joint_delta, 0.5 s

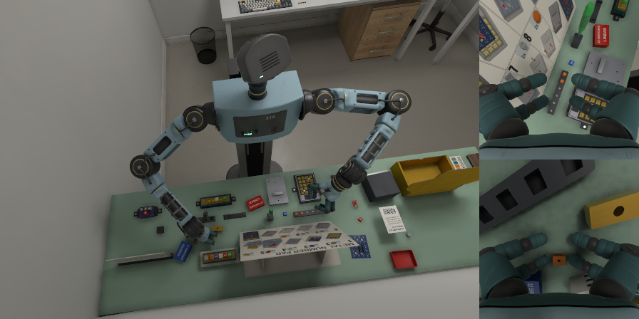R joints 49 61 -79 97 67 -68 -27, 421 -311 813, -1 0 -100, 42 91 0, 27, tips 19 -22 109, 19 22 109, -19 21 109, -19 -22 109. L joints 52 86 -72 131 -84 43 -125, 382 184 988, 20 -58 -79, -94 -33 0, 29, tips 19 22 109, 19 -23 109, -19 -22 109, -19 23 109. Torso joints 773. Base. Camera 677 -94 2055, -46 0 -89, 12 99 -6

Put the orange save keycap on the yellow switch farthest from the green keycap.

R499499500498500501500485t500509500i500492500m500492500r500508500 L500500500500500500500501t500500500i500500500m500500500r500500500 B500500500
